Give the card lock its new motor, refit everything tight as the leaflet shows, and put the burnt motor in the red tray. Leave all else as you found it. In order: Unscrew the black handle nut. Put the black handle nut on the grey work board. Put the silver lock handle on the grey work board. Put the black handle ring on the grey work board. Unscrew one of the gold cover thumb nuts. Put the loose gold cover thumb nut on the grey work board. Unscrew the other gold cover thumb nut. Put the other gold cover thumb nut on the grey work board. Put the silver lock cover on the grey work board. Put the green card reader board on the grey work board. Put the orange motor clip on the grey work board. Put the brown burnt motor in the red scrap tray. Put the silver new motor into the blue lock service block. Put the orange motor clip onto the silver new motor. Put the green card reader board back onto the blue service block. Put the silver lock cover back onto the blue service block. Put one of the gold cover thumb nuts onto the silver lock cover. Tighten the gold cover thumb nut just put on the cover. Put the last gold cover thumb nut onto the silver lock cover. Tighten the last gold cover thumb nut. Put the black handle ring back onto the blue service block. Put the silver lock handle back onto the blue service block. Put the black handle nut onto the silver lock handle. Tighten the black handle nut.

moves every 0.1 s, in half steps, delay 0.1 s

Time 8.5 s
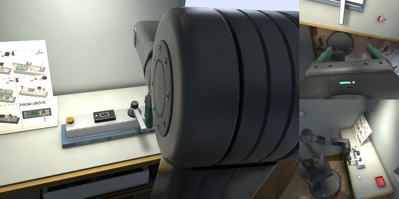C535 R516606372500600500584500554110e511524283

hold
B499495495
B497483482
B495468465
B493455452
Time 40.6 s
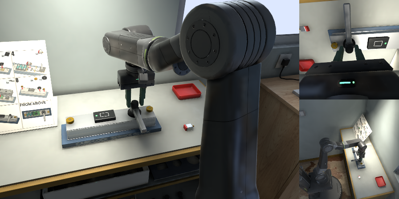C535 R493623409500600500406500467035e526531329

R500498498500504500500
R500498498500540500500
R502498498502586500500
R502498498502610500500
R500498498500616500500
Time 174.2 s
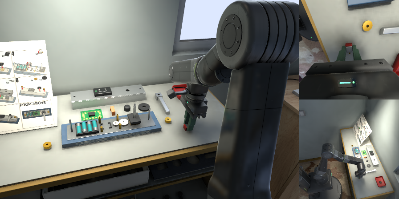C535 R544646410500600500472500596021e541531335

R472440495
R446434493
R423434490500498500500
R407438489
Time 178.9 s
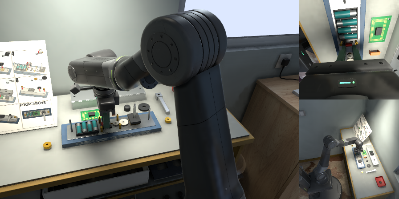C535 R469640402500600500470500595029e512537333

hold
R502492498
R502476498
R502458500
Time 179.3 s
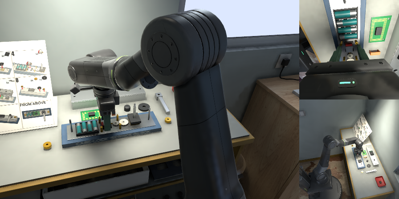C535 R469639402500600500470500595050e513536332

R502448504
R502454516
R506474543
R509496569
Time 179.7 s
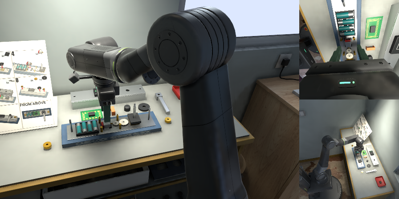C535 R469630404500600500470500595050e515535331

R511510586
R511520588
R509528571
R507530549
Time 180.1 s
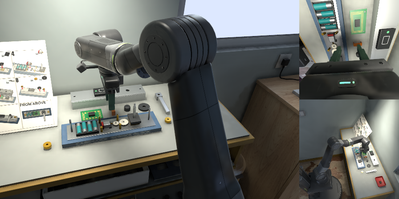C535 R471632421500600500470500595050e511542343

R506524525
R503514508
R502506500
hold
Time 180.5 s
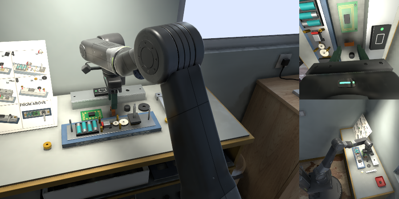C535 R472637428500600500470500595050e509547349

hold
R500510498
R500522498
R500530500
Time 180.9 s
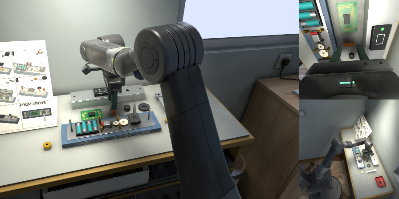C535 R472639428500600500470500595050e508547350

R502530500
R502526498
R502518498
R500508498
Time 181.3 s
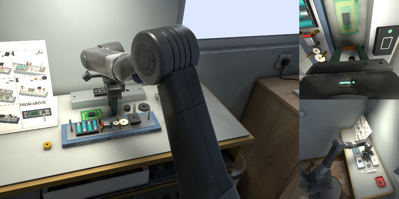C535 R472645428500600500470500595050e507549351

hold
hold
R502498498
R502498498500498500460
R502498498500498500460
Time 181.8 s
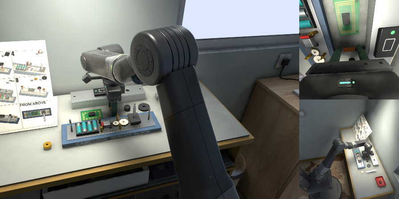C535 R472646428500600500470500595050e507549352

R502498498500500500460
hold
hold
R500498500500500500465
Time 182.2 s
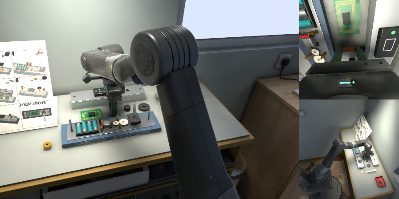C535 R472646428500600500470500595035e507549352

hold
R502500498
hold
R502498498
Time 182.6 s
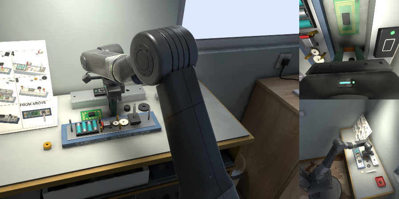C535 R472647428500600500470500595035e507549352

hold
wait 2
R500476498
R501452494
R501428474
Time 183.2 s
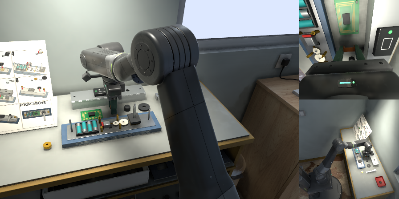C535 R472643428500600500470500595035e507549351

R497418451
R494426425
R491448407
R491474407
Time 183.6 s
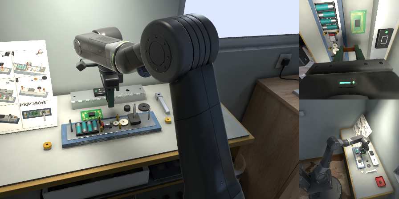C535 R470628416500600500470500595035e512540340

R494500421
R497530453
R500548484
R500544498
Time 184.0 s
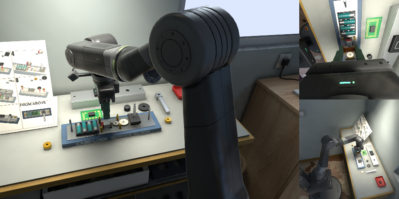C535 R469630402500600500470500595035e515535330

R502528498
R502510498
hold
hold
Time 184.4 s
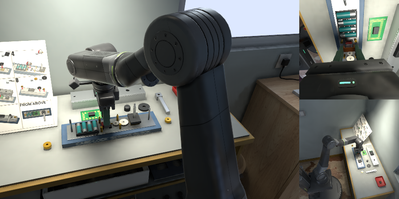C535 R469636402500600500470500595035e513536332

R502500498
R502506498
R502508498
R502508500
R502508500
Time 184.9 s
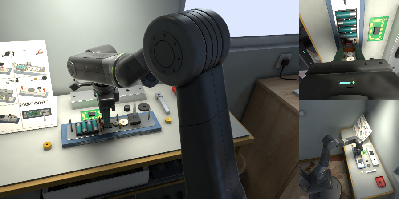C535 R469637402500600500470500595035e513536332

R502508498
R500508498
R500508498
R502510498
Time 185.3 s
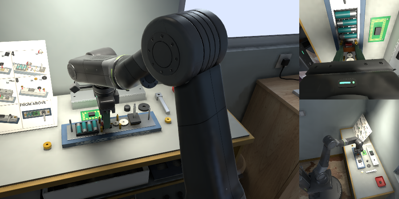C535 R469640402500600500470500595035e512537333

R502508498
R502504498
hold
hold
R502500498
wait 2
R502504498
R502508498
R502512498
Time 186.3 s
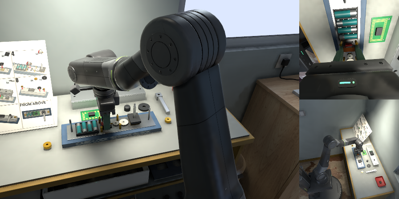C535 R469641402500600500470500595035e512537333

R502516498
hold
R502512498
R502506498
R502500498
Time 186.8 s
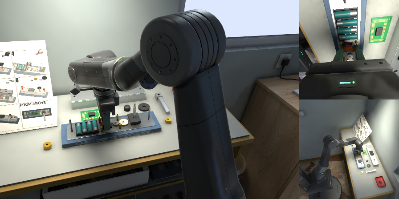C535 R469641402500600500470500595035e512537333

hold
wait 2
R502498498500500500513
hold
hold
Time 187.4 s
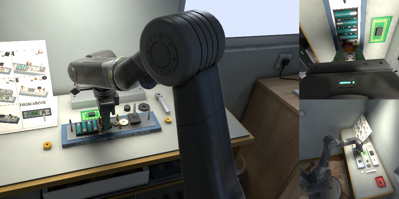C535 R469641402500600500470500595035e512537333

hold
R502496498
R502480498
R502462500
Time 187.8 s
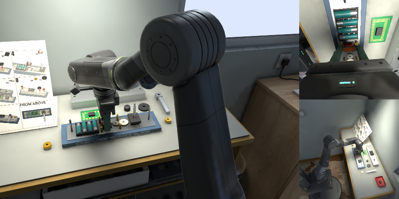C535 R469640402500600500470500595048e512537333

R500452502
R493452509
R477466526
R463484547
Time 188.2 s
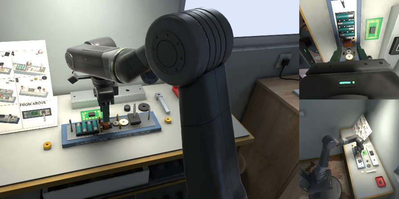C535 R468630404500600500470500595048e514536331

R449506563
R443520571
R450528561
R465528545502500502500
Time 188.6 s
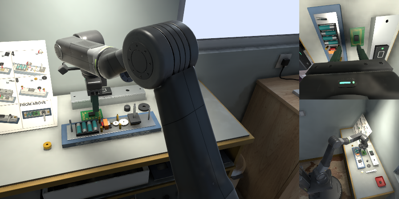C535 R455634419501600499470501595048e502547345

R484522522
R495518508
hold
R502502498
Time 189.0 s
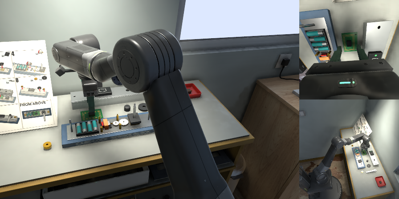C535 R452638422500600500470500595048e500550348

hold
hold
R502510498500500500484
R502524498
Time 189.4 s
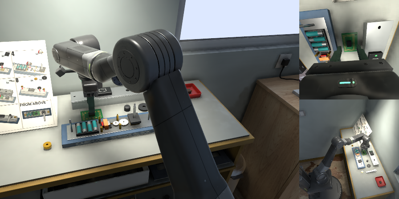C535 R452638422500600500470500595048e500550347

R500532498
R500530500
R502524500
R504518498
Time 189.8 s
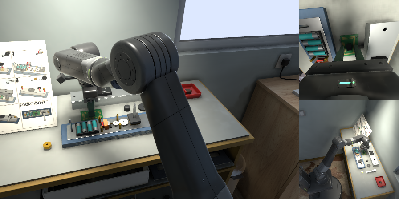C535 R452645422500600500470500595032e498552349

R502508498
hold
hold
R502498498
R502498498500500500468
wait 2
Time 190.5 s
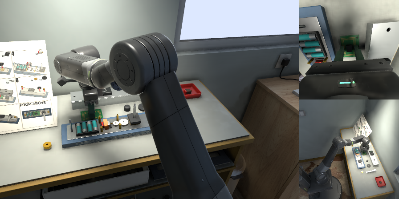C535 R452647422500600500470500595032e498553349

hold
hold
hold
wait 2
R502480498
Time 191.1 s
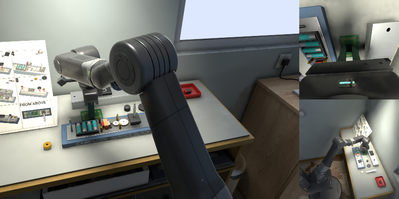C535 R452647422500600500470500595017e498553349

R504460496
R513438487
R525426476
R542428458
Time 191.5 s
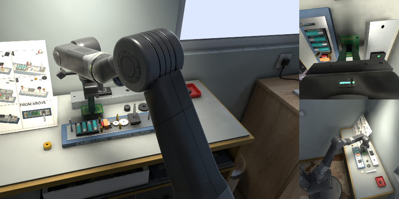C535 R454637421500600500470500595017e500550347

R558442442
R567464432
R567488434
R551510449
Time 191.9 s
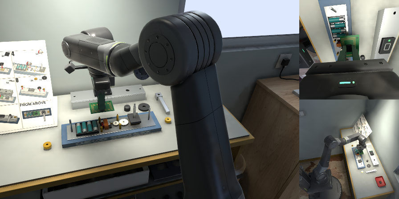C535 R466627408500600500470500595017e511538335

R534526465
R516528483
R507518495
R502510498
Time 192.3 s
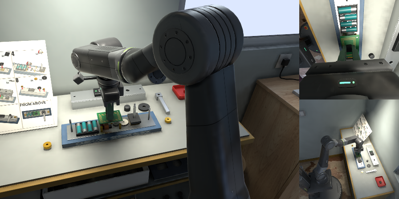C535 R472632402500600500470500595017e516534330

hold
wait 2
R502500498
R502504498
R502508498
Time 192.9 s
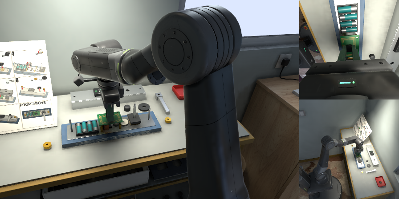C535 R473633402500600500470500595017e516535330

R500510498
R500510498
R502508498
R502506498
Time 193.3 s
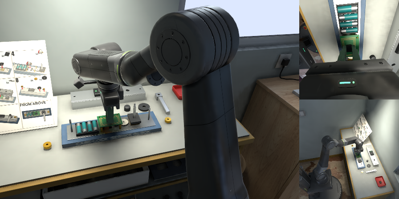C535 R472635402500600500470500595017e515535331

R502500498
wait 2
R502498498500500500540
R502498498500500500540
R502498498500500500540
R502498498500500500540
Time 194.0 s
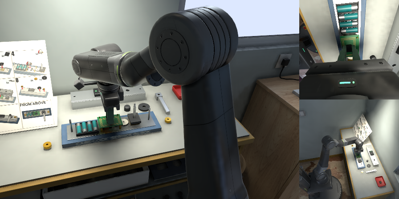C535 R472636402500600500470500595017e515535331

R502498498500500500540
R500498500500500500540
R500498500500500500528
hold
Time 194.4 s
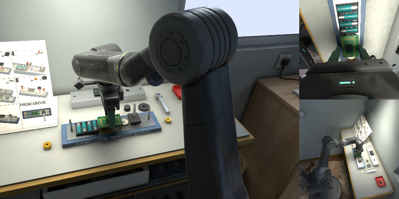C535 R472636402500600500470500595065e515535331

hold
hold
R502490500
R502474504
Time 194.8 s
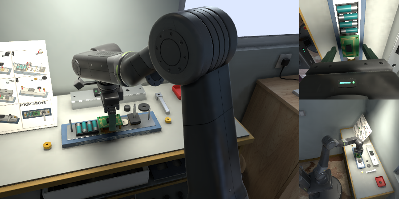C535 R472635402500600500470500595085e515535331

R498468524
R492478558
R489490587
R487496605
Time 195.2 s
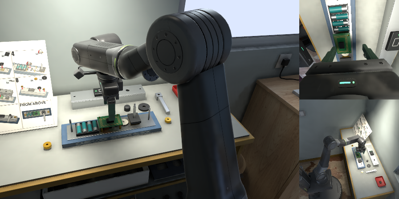C535 R471630411500600500470500595085e514537334

R485498611
R485502613
R485504605
R489506589
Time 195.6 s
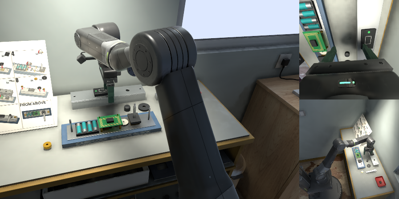C535 R467631439501600499470501595085e505554356

R491506565
R496506542
R498504520
hold
